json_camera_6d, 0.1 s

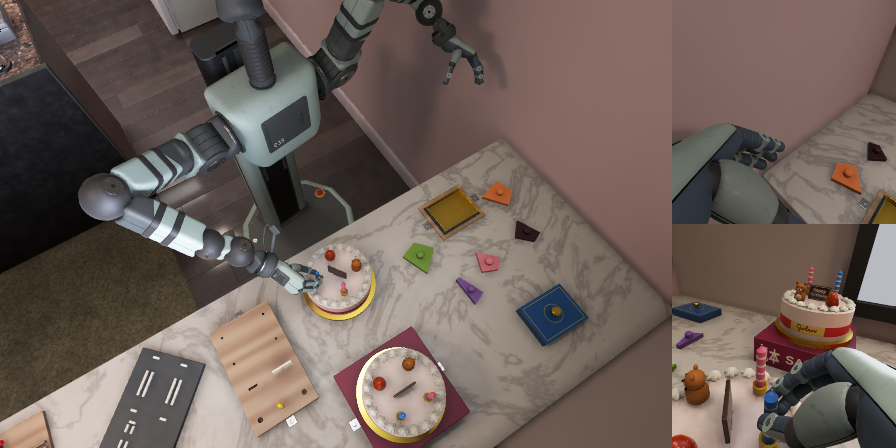R -51 129 1049, 66 2 76, 51 73 -46, 8, tips 13 29 104, 19 51 105, 5 49 105, -9 37 46. L 347 -391 1143, 4 97 25, -99 8 -15, 81, tips 13 10 103, 18 -89 104, 3 -89 105, -11 -90 102. Base. Camera 1133, -5 -44 -90
{"right": {"position": [-0.051, 0.129, 1.049], "rotation": [0.559, -0.688, -0.463, 0.508, 0.725, -0.464], "gripper": 0.008, "thumb": [0.013, 0.029, 0.104], "index": [0.019, 0.051, 0.105], "middle": [0.005, 0.049, 0.105], "ring": [-0.009, 0.037, 0.046]}, "left": {"position": [0.347, -0.391, 1.143], "rotation": [0.164, 0.242, -0.956, -0.986, 0.080, -0.148], "gripper": 0.081, "thumb": [0.013, 0.010, 0.103], "index": [0.018, -0.089, 0.104], "middle": [0.003, -0.089, 0.105], "ring": [-0.011, -0.090, 0.102]}, "base": [0.000, 0.000, 0.000]}

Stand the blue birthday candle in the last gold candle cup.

{"right": {"position": [-0.051, 0.129, 1.048], "rotation": [0.564, -0.687, -0.459, 0.509, 0.726, -0.462], "gripper": 0.009, "thumb": [0.013, 0.029, 0.104], "index": [0.019, 0.052, 0.105], "middle": [0.005, 0.050, 0.105], "ring": [-0.009, 0.037, 0.046]}, "left": {"position": [0.347, -0.391, 1.143], "rotation": [0.163, 0.242, -0.956, -0.986, 0.080, -0.148], "gripper": 0.081, "thumb": [0.013, 0.010, 0.103], "index": [0.018, -0.089, 0.104], "middle": [0.003, -0.089, 0.105], "ring": [-0.011, -0.090, 0.102]}, "base": [0.000, 0.000, 0.000]}
